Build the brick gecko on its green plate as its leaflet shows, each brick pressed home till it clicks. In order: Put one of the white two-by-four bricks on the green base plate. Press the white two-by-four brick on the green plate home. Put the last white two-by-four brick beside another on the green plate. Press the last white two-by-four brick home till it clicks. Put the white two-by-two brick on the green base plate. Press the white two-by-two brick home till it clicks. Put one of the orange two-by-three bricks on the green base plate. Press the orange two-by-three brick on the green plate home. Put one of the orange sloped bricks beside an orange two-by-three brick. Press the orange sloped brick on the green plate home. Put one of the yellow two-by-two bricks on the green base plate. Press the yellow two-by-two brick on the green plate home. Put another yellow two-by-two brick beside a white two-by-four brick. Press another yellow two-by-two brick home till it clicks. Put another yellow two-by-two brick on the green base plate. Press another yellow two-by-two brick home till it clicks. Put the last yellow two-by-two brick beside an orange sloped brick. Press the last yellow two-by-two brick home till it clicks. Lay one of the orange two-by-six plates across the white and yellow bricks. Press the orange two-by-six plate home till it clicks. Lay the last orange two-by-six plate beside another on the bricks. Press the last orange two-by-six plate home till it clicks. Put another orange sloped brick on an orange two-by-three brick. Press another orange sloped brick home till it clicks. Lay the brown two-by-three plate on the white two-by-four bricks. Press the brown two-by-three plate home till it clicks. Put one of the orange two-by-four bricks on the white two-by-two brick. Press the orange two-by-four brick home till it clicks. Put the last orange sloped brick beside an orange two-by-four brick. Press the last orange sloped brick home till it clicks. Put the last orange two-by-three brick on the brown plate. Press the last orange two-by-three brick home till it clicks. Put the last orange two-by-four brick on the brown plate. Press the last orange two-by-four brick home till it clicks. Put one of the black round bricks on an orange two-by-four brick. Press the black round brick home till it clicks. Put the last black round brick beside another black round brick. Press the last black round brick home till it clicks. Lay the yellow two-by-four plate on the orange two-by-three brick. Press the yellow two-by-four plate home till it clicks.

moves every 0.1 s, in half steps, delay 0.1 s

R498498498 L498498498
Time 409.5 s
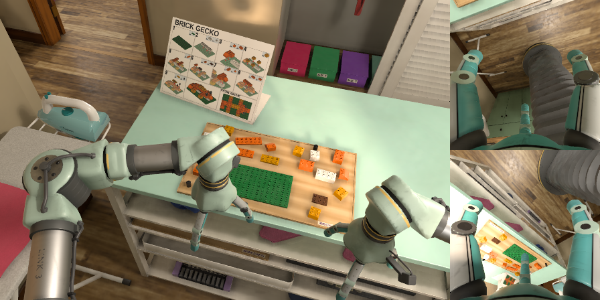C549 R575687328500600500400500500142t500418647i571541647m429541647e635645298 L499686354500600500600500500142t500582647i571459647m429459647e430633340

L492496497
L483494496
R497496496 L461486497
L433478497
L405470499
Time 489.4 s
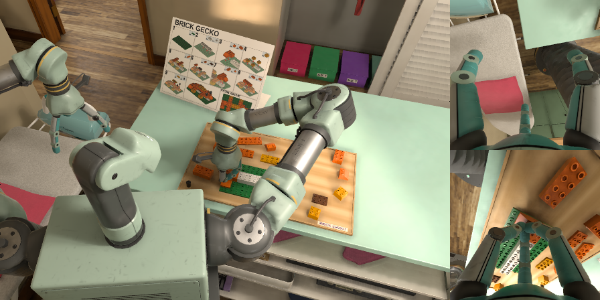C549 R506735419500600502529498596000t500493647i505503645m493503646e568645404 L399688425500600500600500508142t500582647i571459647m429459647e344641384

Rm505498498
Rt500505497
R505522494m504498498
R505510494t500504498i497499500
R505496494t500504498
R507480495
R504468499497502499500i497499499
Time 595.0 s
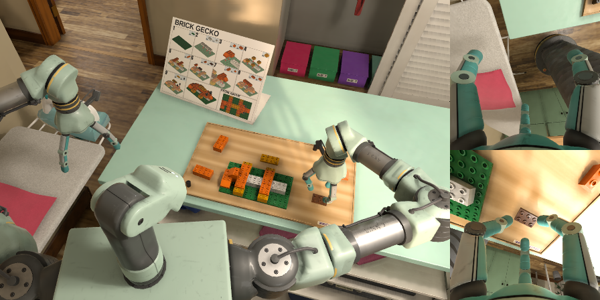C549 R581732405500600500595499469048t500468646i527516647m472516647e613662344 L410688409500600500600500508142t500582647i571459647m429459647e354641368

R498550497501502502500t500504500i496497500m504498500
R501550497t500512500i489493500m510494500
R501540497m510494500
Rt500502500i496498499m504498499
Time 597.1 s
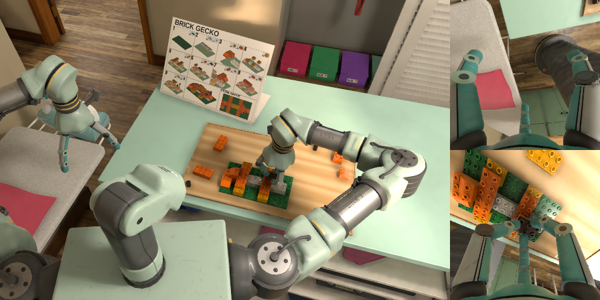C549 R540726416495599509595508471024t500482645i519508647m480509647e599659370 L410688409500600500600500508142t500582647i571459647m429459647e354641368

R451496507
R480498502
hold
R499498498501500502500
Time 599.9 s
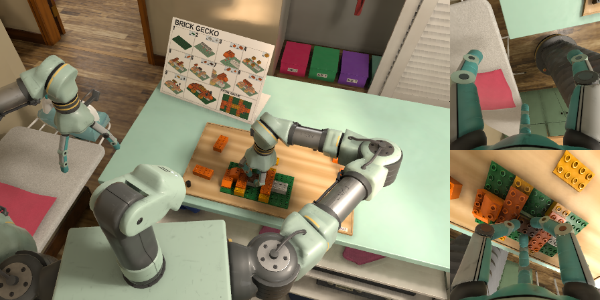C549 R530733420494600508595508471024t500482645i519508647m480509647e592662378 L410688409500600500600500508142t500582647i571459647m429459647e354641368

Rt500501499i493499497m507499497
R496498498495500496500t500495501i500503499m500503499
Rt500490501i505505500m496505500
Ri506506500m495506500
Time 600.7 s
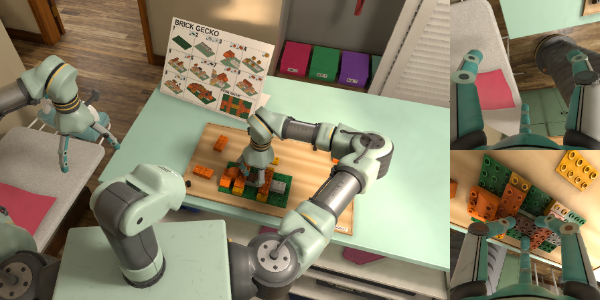C549 R530733420498600501596502471040t500473646i525514646m476514646e589661381 L410688409500600500600500508142t500582647i571459647m429459647e354641368

R501494497
R501488497
R501480497498500497500
R501474494498500494500t500504500i497498500m503498500
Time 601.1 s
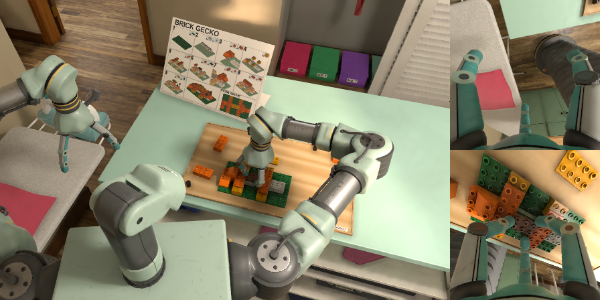C549 R530732420498600501596502471042t500470647i525514646m475514646e589661381 L410688409500600500600500508142t500582647i571459647m429459647e354641368

R501478494t500506499i496498500m504498500
R499484496t500506499i496498500m504498500
Rt500506500i496498500m504498500
Rt500505500i496498500m504498500
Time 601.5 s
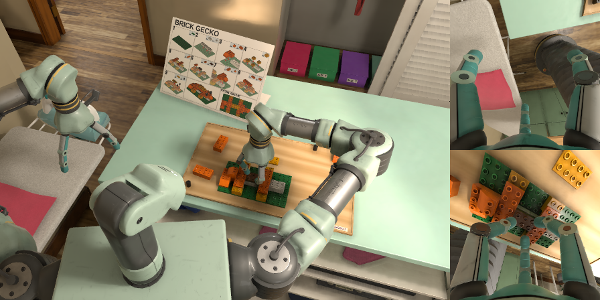C549 R530729420500600500596500471034t500475646i522513646m479512646e588659382 L410688409500600500600500508142t500582647i571459647m429459647e354641368

Rt500504500i496498500m504498500
Rt500505500i496497500m504498500
Rt500505500i496497500m504497500
Rt500505500i496497500m504497500
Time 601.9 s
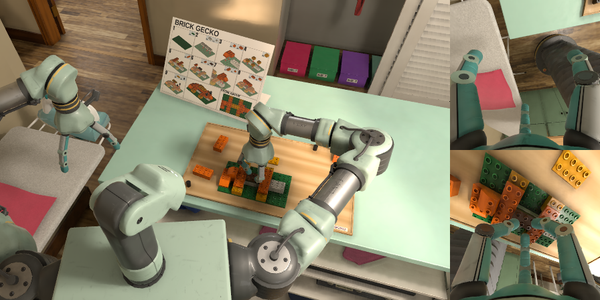C549 R530729420500600500596500471022t500482647i517510647m483510647e588659382 L410688409500600500600500508142t500582647i571459647m429459647e354641368

Rt500505500i496498500m504497500
Rt500505500i496498500m504498500
Rt500505500i496498500m505498500
Rt500505500i496498500m505498500
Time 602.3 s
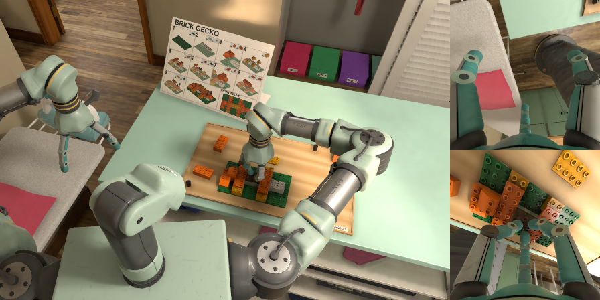C549 R530729420500600500596500471012t500487647i513508647m487507647e588659382 L410688409500600500600500508142t500582647i571459647m429459647e354641368

Rt500505500i496497500m505497500
Rt500505500i495497500m505497500
Rt500504500i495497500m505497500
Ri495497500
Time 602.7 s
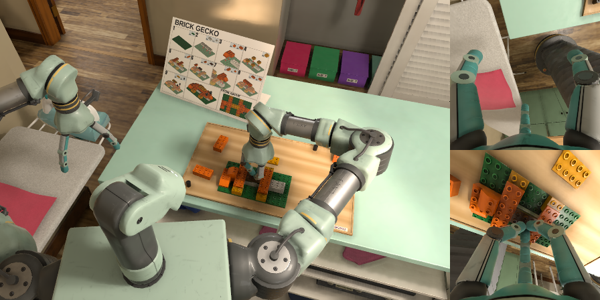C549 R530729420500600500596500471001t500493647i508505647m492505647e588659382 L410688409500600500600500508142t500582647i571459647m429459647e354641368

R494506499t500504498i496498497m505497497
R491518501t500506497i494496496m507496496
R490526502
R494530502i494496497
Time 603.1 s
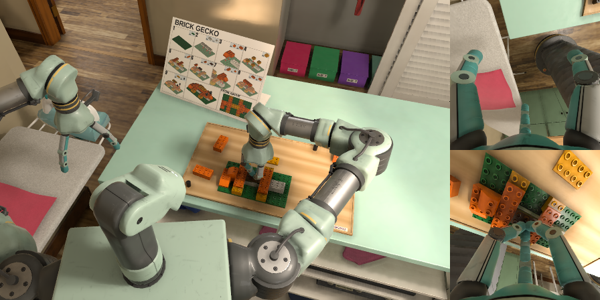C549 R529730420500600500596500471000t500494647i507504647m494504648e588659382 L410688409500600500600500508142t500582647i571459647m429459647e354641368

R497528499m506495497
R499530498m506495497
R500528500498500501500
hold
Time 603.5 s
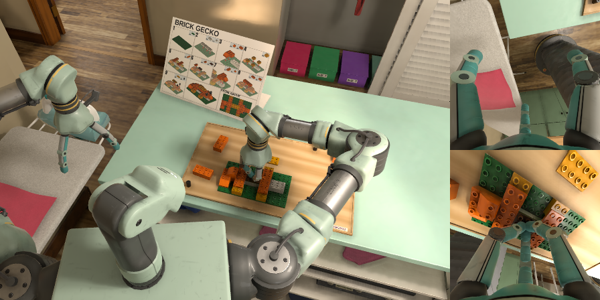C549 R528732420500600501596500471000t500494647i507504647m495505647e587661383 L410688408500600500600500508142t500582647i571459647m429459647e354641368

Rm505496497
hold
Ri495497498
Rt500504498
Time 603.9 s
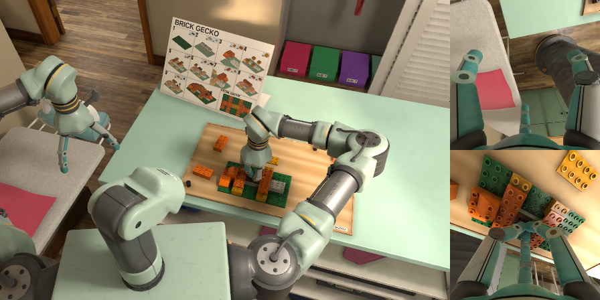C549 R528733420500600500596500471000t500494647i506505646m494505646e587661383 L410688408500600500600500508142t500582647i571459647m429459647e354641368

R499524496
R499512496
R499496496
R499480496m505496498
R496464498
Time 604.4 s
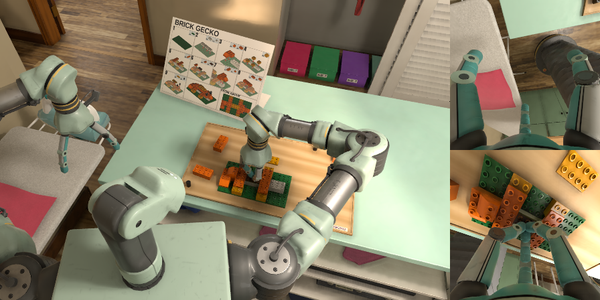C549 R528732420500600500596500471000t500494647i506505646m494505646e587661383 L410688409500600500600500508142t500582647i571459647m429459647e354641368

R478458500500502500500
R453460506m505497497
R409472517500506500500t500497499i501500499m499500499
R370486530500510500500t500484500i512507500m488507500
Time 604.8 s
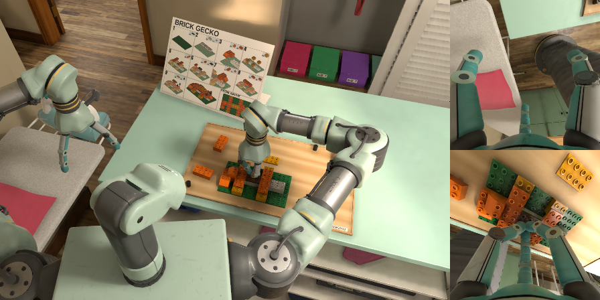C549 R526728421500600499596500470000t500494647i507505647m494505647e585658384 L410688409500600500600500508142t500582647i571459647m429459647e354641368

R341500537500512500500t500478500i520511500m479511500
R328510539500514500500t500479500i519511500m480511500
R335522536500514500500t500486500
R354532528503512501500
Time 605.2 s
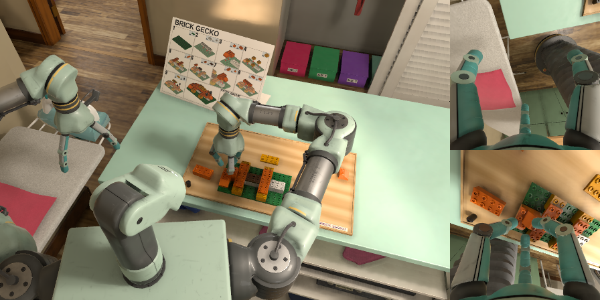C549 R501727427500600499593499464040t500472647i524514647m476514647e561659399 L410688409500600500600500508142t500582647i571459647m429459647e354641368

R396528519503508501500m498501500
R439516511
R473506504501502502500t500501500
hold
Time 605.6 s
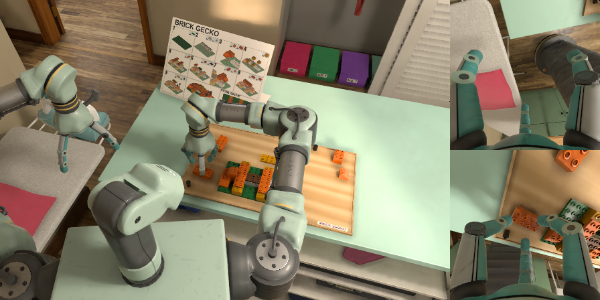C549 R485732430501600499592499460049t500467647i528516647m472516647e549662403 L409688409500600500600500508142t500582647i571459647m429459647e354641368

hold
hold
hold
R501506497
R502516499
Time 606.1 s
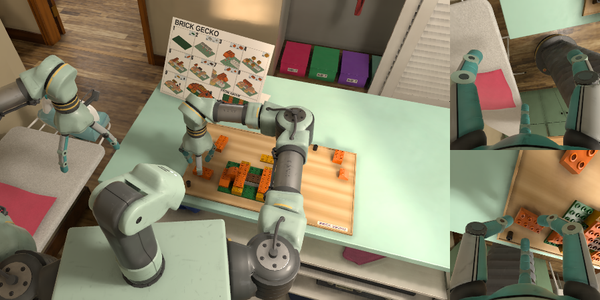C549 R484732431500600499592500460048t500468647i528516647m472516647e548663404 L409688409500600500600500508142t500582647i571459647m429459647e354641368

R503534498
R503544498t500505500i496498500m503498500
R501540497t500512500i490494500m510494500
R501526497t500506500i490494500m510494500
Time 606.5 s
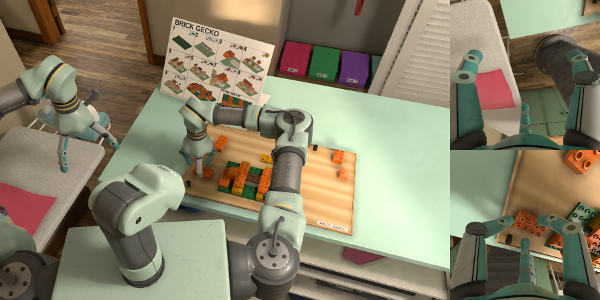C549 R484736431500600499592500460047t500469647i527516647m472516647e548665404 L409688409500600500600500508142t500582647i571459647m429459647e354641368

Rt500506500i495497500m504497500
Rt500503498i497499498m503499498
Rt500509497i491496496m509496496
Rt500512495i485493493m515493493
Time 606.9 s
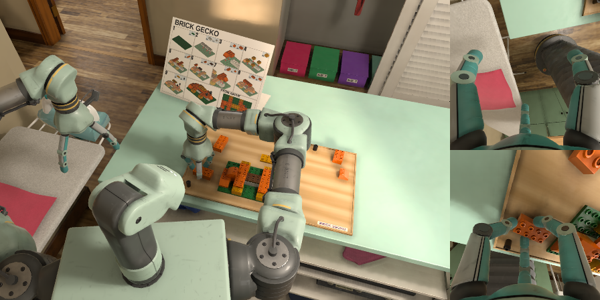C549 R484739431500600500592500460033t500477647i522512647m478512647e548667404 L409688409500600500600500508142t500582647i571459647m429459647e354641368

Rt500512495i483492492m516492493
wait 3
Rm516493493
R503498498
hold
hold
R502480499
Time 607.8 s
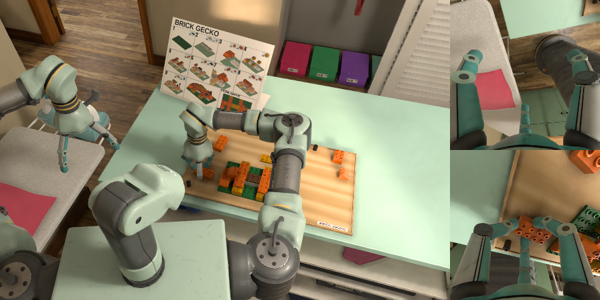C549 R484740431500600499592500460030t500480646i521512646m479512646e548668403 L409688409500600500600500508142t500582647i571459647m429459647e354641368

R502458499
R502426499
R501408497
R501420497
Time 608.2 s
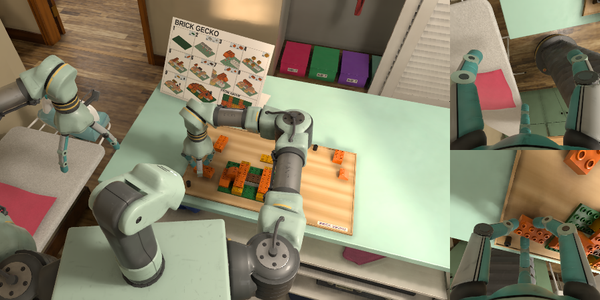C549 R484733431500600500592500460030t500480646i521512646m479512646e549662403 L409688409500600500600500508142t500582647i571459647m429459647e354641368

R503446498
R515474494500508500500i483493493m517494493
R538488491500522500500
R583496483498552504500
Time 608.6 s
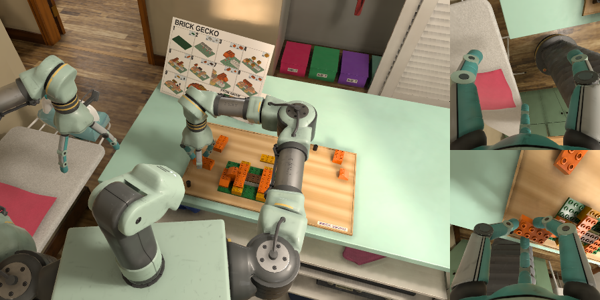C549 R485725431500600500591500459030t500480646i521512646m479512646e549658403 L409688409500600500600500508142t500582647i571459647m429459647e354641368

R627498475496580505500
R664498469495602506500
R682496464493614507500
R691496462492620506500
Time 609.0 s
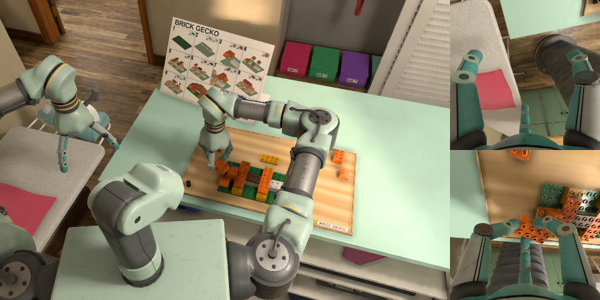C549 R500725428498600499572501431030t500480646i521512646m479513646e565660398 L409688409500600500600500508142t500582647i571459647m429459647e354641368

R691498462489622505500t500509497i482494492
R686498463488620504500
R676498466488612504500
R639500472490590502500
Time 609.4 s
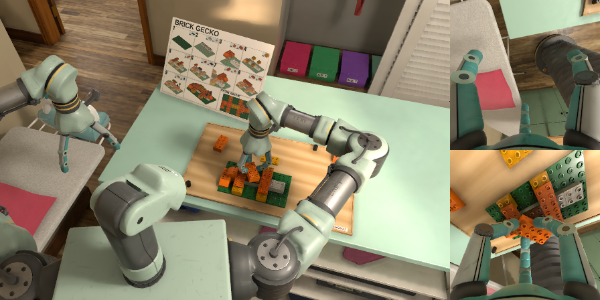C549 R530725423493600497515498401030t500480646i521513646m479513646e589663381 L410688409500600500600500508142t500582647i571459647m429459647e354641368

R597506479491564501500
R554516487
R524524493497516499500
R508520497
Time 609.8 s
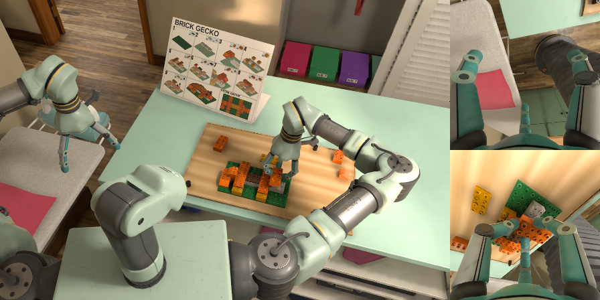C549 R548726419489599496475493404030t500480646i521513646m479513646e600665368 L410688409500600500600500508142t500582647i571459647m429459647e354641368

R501512497
Rt500508496m517494492
hold
hold
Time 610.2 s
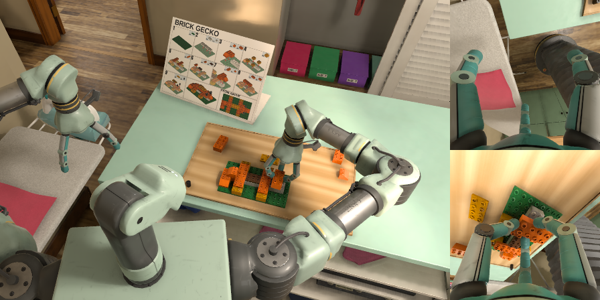C549 R549729419490599495472493404030t500480646i521513646m479513646e601666368 L410688409500600500600500508142t500582647i571459647m429459647e354641368

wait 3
R497496499
R496496498
Rt500507497i482494492m518495492
hold
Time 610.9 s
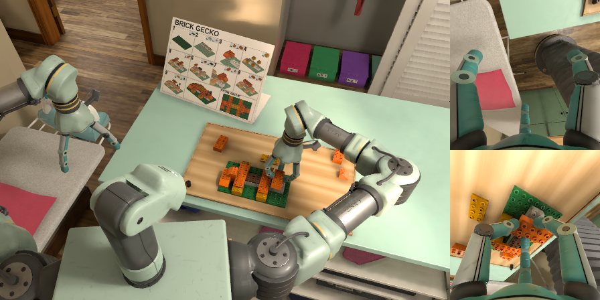C549 R549729419490599495472493404030t500480646i521513646m479513646e600666368 L410688409500600500600500508142t500582647i571459647m429459647e354641368

hold
R499502503
R499506506498502501500
R498510504
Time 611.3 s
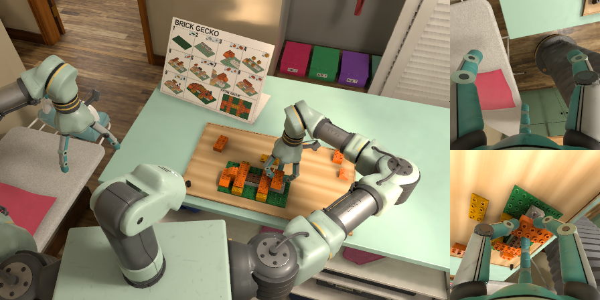C549 R549729420490599495472493404030t500480646i521513646m479513646e600666368 L410688409500600500600500508142t500582647i571459647m429459647e354641368

R496512501
R496512498
R496512498
R498508497
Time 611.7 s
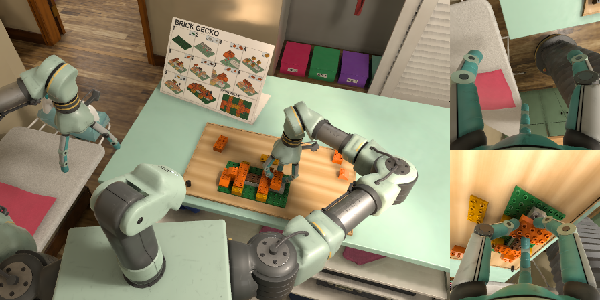C549 R548731420489599495472492404030t500480646i521513646m479513646e600667369 L410688409500600500600500508142t500582647i571459647m429459647e354641368

R498506497
R494502495t500506498
R490500492502500499500
R488500494504500495500
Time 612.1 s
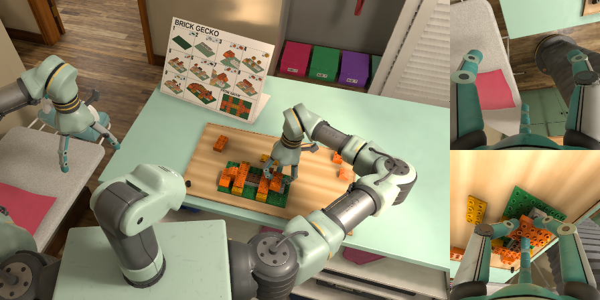C549 R548732420489599495472492404030t500480646i521513646m479513646e600668369 L410688409500600500600500508142t500582647i571459647m429459647e354641368

R489498495505500489500
R492498496507500485500
R495498496507500483500t500504498i486495494m513496495
Rt500502499i495499498m505499498
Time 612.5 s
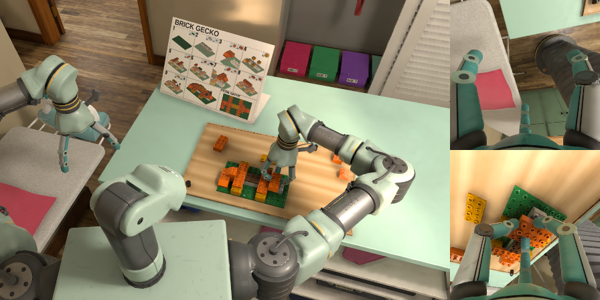C549 R547733419495600498471497404030t500480646i521513646m479513646e599668370 L410688409500600500600500508142t500582647i571459647m429459647e354641368

Rt500499500i501500500m499500500
R499500498502500496500t500498500i502501500m498501500
Rt500497500i502502500m497502500
Rt500496500i503502500m497502500
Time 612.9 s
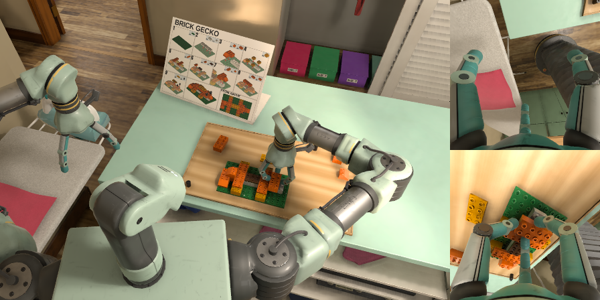C549 R547733419499600499471499404034t500478646i523513647m477514646e598667371 L410688409500600500600500508142t500582647i571459647m429459647e354641368

Rt500492500i504503500m494503501
Ri502501500m493504501
Rm493504501
Rm493504501
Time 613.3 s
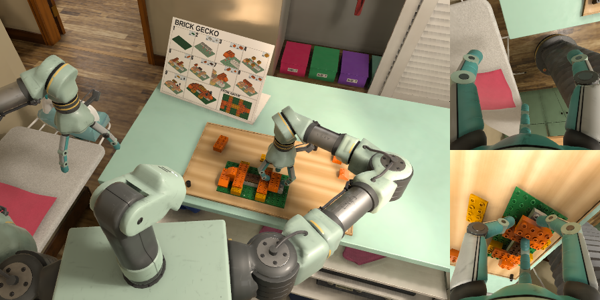C549 R547733419499600500471499404045t500470646i526516647m473516646e598667371 L410688409500600500600500508142t500582647i571459647m429459647e354641368

R499498498
R499490498m501499500
R498482494m504497500
R495470479m505497500
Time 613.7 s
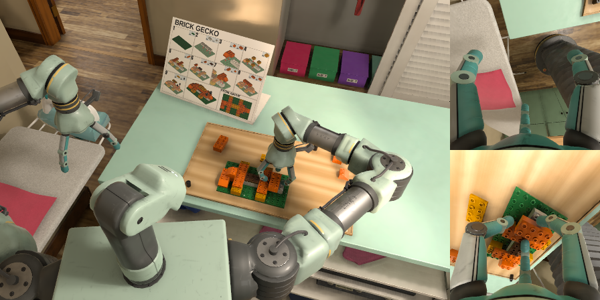C549 R547732419499600499471499404047t500470646i526516647m470517647e598667371 L410688409500600500600500508142t500582647i571459647m429459647e354641368

R492464467501500497500t500503500i497498500m503498500
R490468465t500504500i496497500m504498500
R492478471i496497500m504498500
Rt500504500i496497500m504498500
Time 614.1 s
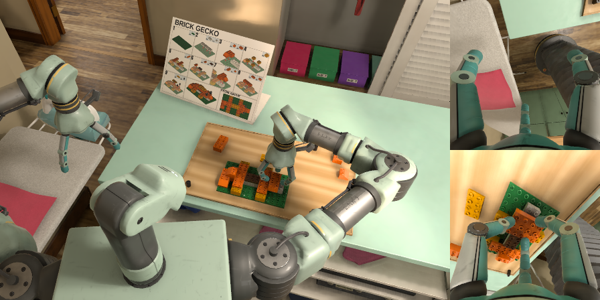C549 R546728415500600500471500404039t500473646i523513647m475515647e599665369 L410688409500600500600500508142t500582647i571459647m429459647e354641368

Rt500504500i496497500m504498500
Rt500504500i496498500m504497500
Rt500504500i495498500m504497500
Rt500504500i495498500m504497500
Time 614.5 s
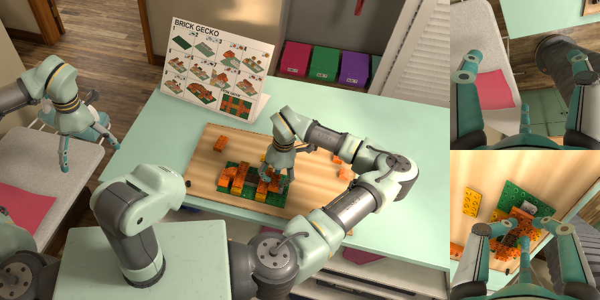C549 R546727414500600500471500404029t500478646i519511647m479512647e600665369 L410688409500600500600500508142t500582647i571459647m429459647e354641368

Rt500504500i496497500m504498500
Rt500504500i496497500m504498500
Rt500504501i496497500m504498500
Rt500504501i495498500m504498500
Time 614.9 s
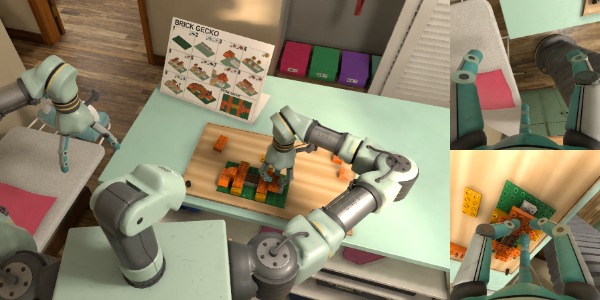C549 R546727414500600500471500404020t500482646i514508647m483510647e600665369 L410688409500600500600500508142t500582647i571459647m429459647e354641368

Rt500504500i495497500m504498500
Rt500506500i495497500m504498500
Rt500506500i495497500m504497500
Rt500505500i495497500m505497500
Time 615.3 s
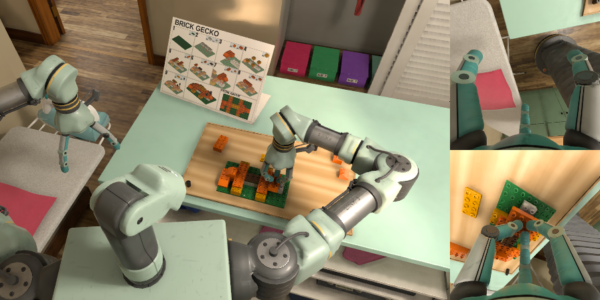C549 R546727414500600500471500404007t500489647i508505647m488507647e600665369 L410688409500600500600500508142t500582647i571459647m429459647e354641368

Rt500506500i495497500m505497500
Rt500505500m505497500
Ri497498499m505497500
Rt500503499i496497498m503499499
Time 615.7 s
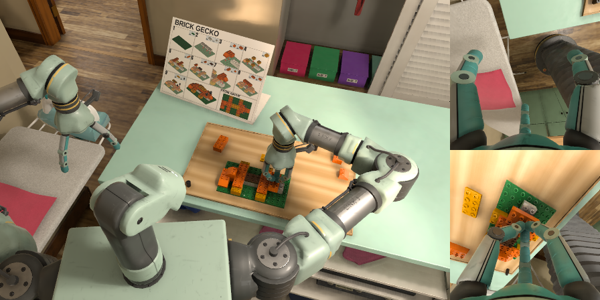C549 R546727414500600500471500404000t500493648i506504648m492505647e600665369 L410688409500600500600500508142t500582647i571459647m429459647e354641368

Rt500506497i493496496m506497497
R498500497i494496496m505497497
R495506496t500506497i494496496m505497497
R495514496i494495496
R495520496t500506497i493495496m506497497
R498522497
